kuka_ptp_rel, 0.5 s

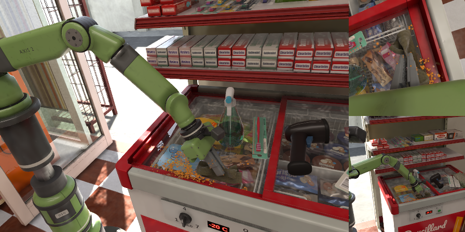R joints -5 75 64 140 -16 61, 642 13 4, 52 -12 -85, -22 -98 1, 5. Camera 707 -466 488, -30 80 -51, 95 28 -13

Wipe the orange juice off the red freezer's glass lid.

PTP_REL {A1 -1.45, A2 -0.25, A3 1.73, A4 -7.65, A5 4.53, A6 -7.87}
GRIP(6.6)
